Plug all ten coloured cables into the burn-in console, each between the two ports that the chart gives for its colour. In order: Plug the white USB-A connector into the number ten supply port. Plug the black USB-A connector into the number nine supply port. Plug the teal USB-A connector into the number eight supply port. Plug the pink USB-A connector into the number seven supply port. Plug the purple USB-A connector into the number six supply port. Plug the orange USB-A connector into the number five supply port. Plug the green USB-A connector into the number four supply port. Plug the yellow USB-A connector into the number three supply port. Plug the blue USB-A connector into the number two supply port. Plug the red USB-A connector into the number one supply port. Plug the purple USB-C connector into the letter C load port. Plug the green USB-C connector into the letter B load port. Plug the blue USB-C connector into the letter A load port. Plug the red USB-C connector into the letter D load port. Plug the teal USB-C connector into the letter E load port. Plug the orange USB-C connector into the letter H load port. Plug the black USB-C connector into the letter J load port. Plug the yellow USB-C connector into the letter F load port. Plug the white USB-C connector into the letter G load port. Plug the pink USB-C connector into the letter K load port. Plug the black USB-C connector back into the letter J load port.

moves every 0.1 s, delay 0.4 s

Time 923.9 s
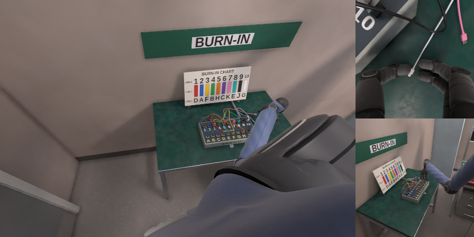C550 R653735425496600507563497578016t500480659i515518660m485518660e575677318 E465550

R505498499497512498500
R505498499497513498500
R503498499498508498500
hold
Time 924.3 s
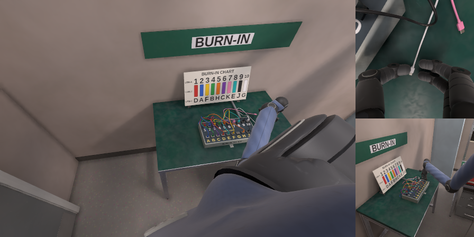C550 R654735425499600504573498568016t500480659i515518660m485518660e579676317 E465550

hold
R497497500500498501500
R495497502500497502500
R495498502
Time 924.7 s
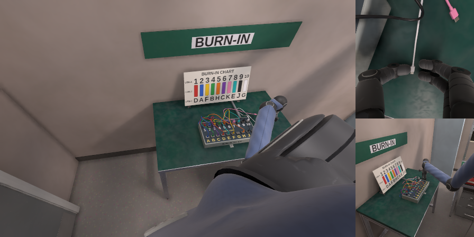C550 R656735425502600501581498559016t500480659i515518660m485519661e583675317 E465550

R497499501
hold
hold
hold
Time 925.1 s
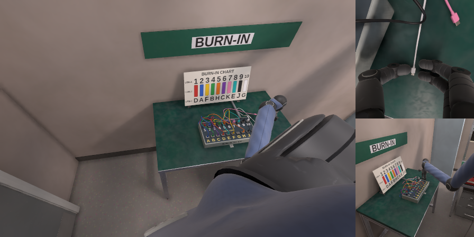C550 R654735426500600501579499561016t500480659i515518660m485519661e582675318 E465550

R499498498
hold
R499499499t500505500i500495500m500494500
hold
Rt500505500i500495500
Rt500504500i500495500m500494500
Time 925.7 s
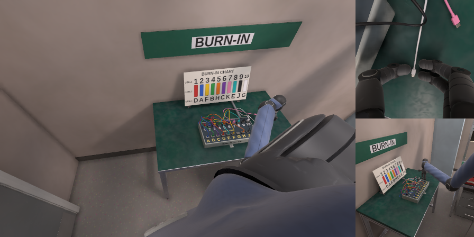C550 R654735426500600501579499561016t500480659i515518660m485519661e582675318 E465550

Rt500503500i500495500m500495500
Rt500503500i500495500m500495500
R500499498t500498500i500495500m500500499
Ri500495500
